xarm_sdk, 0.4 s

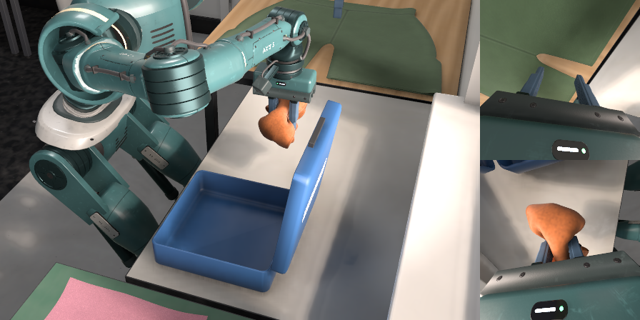R 391 -110 110, 1 0 -100, -100 4 -1, 26. L 414 396 142, 0 -1 -100, 9 -100 1, 60. Base. Camera 601 -1065 785, -24 75 -62, 96 29 -1
right.set_servo_cartesian([391.1, -109.5, 109.8, -179.6, -0.2, -92.4])
right.set_gripper_position(199)
left.set_servo_cartesian([413.5, 395.8, 141.8, 179.2, 0.2, 5.4])
left.set_gripper_position(467)
base.move(0.0, 0.0, 0.0)

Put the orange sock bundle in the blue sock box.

right.set_servo_cartesian([368.6, -205.9, 111.2, -180.0, -0.4, -92.4])
right.set_gripper_position(193)
left.set_servo_cartesian([413.5, 395.7, 142.0, 179.3, 0.1, 5.4])
base.move(-0.2, 0.0, 0.0)
